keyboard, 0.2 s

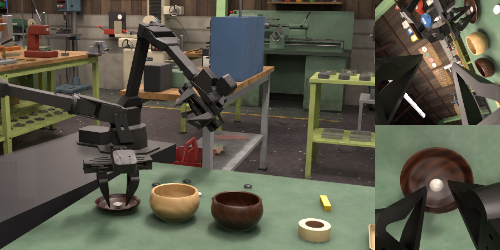R -153 431 1151, -1 100 0, 96 1 28, 36. L -4 261 1364, -47 -2 -88, 61 71 -34, 50. Camera 448, 0 21 98, 100 -1 0

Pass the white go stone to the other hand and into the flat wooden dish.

R> a3 r2 s1 j1
